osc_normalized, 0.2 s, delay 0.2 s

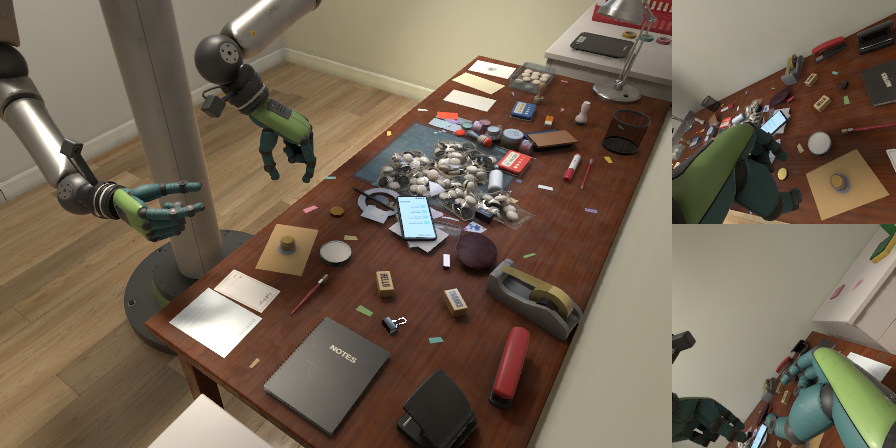R 521 -147 153, 38 92 6, 93 -38 1, 27, tips 15 18 124, 15 76 126, 7 44 74, -10 40 66, -21 39 60. L 559 18 148, 0 -1 -100, -71 -70 0, 25, tips 15 -19 124, 15 -74 126, 6 -43 74, -10 -40 66, -21 -39 59. Camera 1168 -361 648, -59 47 -65, 62 79 0

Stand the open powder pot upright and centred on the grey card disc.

done
